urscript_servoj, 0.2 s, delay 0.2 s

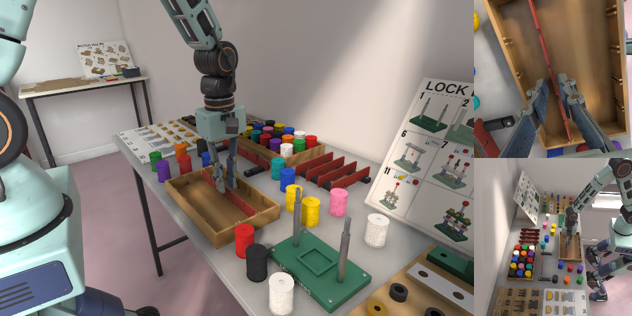R joints -16 25 1 124 -1 30 101, 406 108 833, 0 0 -100, -99 -11 0, 19. Torso joints 312. Base. Camera 168 -449 1184, 39 81 -43, 89 -46 -5
servoj([-0.2730, 0.4434, 0.0114, 2.1705, -0.0186, 0.5262, 1.7579])
rq_move(220)
set_torso([0.312])
set_base([0.000, 0.000, 0.0000])

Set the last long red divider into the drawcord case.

servoj([-0.3556, 0.4664, 0.0131, 1.9757, -0.0165, 0.7002, 1.8379])
rq_move(192)
